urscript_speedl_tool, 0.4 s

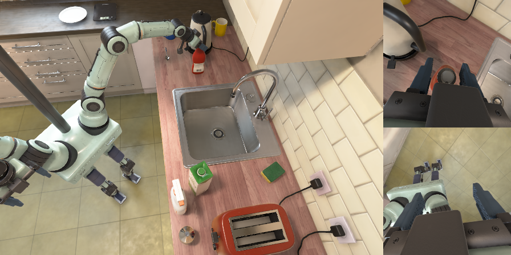R -476 684 164, 0 100 0, -52 0 -86, 94. L 85 792 984, 58 72 38, 54 0 -84, 52. Camera 1899, 3 87 50, 100 -4 0

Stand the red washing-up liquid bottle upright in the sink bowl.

speedl(in_tool([0.000, 0.000, 0.000, 0.00, 0.00, 0.00]), a=5) # right
rq_move(0) # right
speedl(in_tool([0.000, -0.001, -0.001, 0.00, 0.00, 0.00]), a=5) # left
rq_move(179) # left
